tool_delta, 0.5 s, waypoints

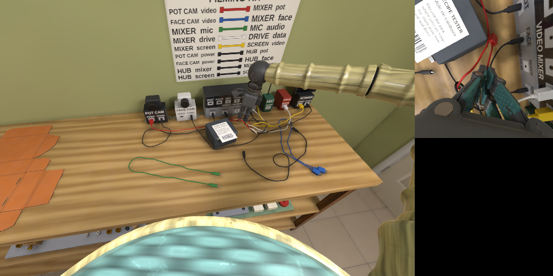R 175 542 627, -11 99 4, 35 0 94, 3. Base. Head 3 48. Camera 634, 0 75 67, 100 0 0

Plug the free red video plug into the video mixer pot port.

R525486435502506489497 B500500500
